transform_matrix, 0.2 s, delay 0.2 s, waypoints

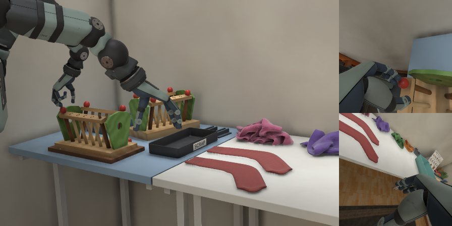R 503 -358 252, -1 0 -100, 100 0 -1, 81, tips 13 -10 103, 18 89 104, 3 90 105, -11 90 102. L 318 379 194, 20 16 -97, 98 -3 20, 33, tips 13 -16 104, 20 -62 105, 5 -62 105, -8 -34 55. Base. Camera 260 -1486 531, 23 95 -21, 97 -25 -4
right matrix: -0.001 1.000 -0.008 0.503 1.000 0.001 -0.001 -0.358 -0.001 -0.008 -1.000 0.252; gripper: 0.081; thumb: 0.013 -0.010 0.103; index: 0.018 0.089 0.104; middle: 0.003 0.090 0.105; ring: -0.011 0.090 0.102
left matrix: -0.003 0.979 0.202 0.318 0.987 -0.030 0.160 0.379 0.163 0.200 -0.966 0.194; gripper: 0.033; thumb: 0.013 -0.016 0.104; index: 0.020 -0.062 0.105; middle: 0.005 -0.062 0.105; ring: -0.008 -0.034 0.055
base: 0.000 0.000 0.000

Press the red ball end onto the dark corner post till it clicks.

right matrix: 0.000 1.000 -0.001 0.503 1.000 0.000 -0.001 -0.358 -0.001 -0.001 -1.000 0.252
left matrix: -0.005 0.976 0.217 0.321 0.986 -0.031 0.161 0.378 0.164 0.214 -0.963 0.182
